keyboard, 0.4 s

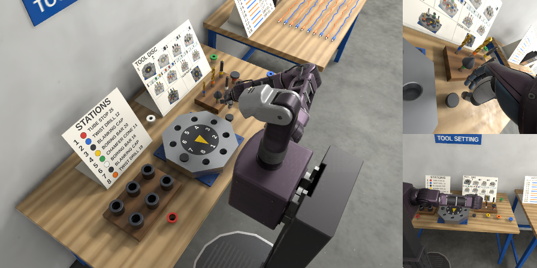R 135 1113 1033, 0 100 0, -23 0 97, 13, tips 13 27 104, 20 53 105, 5 53 105, -8 34 55, -18 33 50. Base. Camera 1997, 1 79 61, 100 -1 0

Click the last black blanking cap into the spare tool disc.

> d6 f9 s3 q1 z33 thumb 0 -20 1 index 0 21 1 middle 0 20 0
